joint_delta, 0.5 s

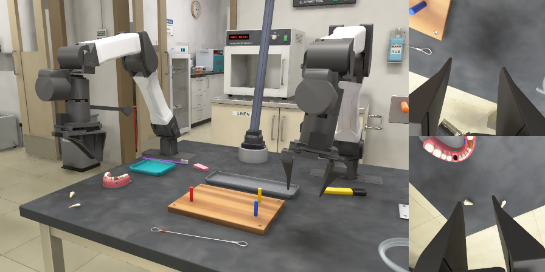R joints -3 30 71 74 88 18, 447 -297 100, 10 4 -99, 35 93 7, 36. L joints 7 30 71 68 85 14, 460 223 100, 17 -11 -98, -10 99 -12, 57. Camera 1102 282 348, -90 -38 -23, -39 92 0

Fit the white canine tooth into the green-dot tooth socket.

R496589408463519676485 L588501542303464632490
